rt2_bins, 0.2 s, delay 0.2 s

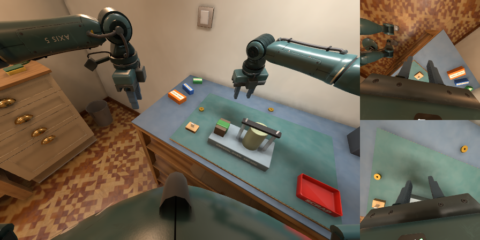R 589 -283 134, 16 -11 -98, -6 -99 10, 43. L 474 134 204, 0 0 -100, 100 -2 0, 38. Base. Head -1 46. Camera 110 -2 488, 69 -2 -72, -2 -100 0

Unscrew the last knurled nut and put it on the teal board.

0 136 93 118 133 115 94 156 128 128 128 128 128 128 166 128 128 128 128 128
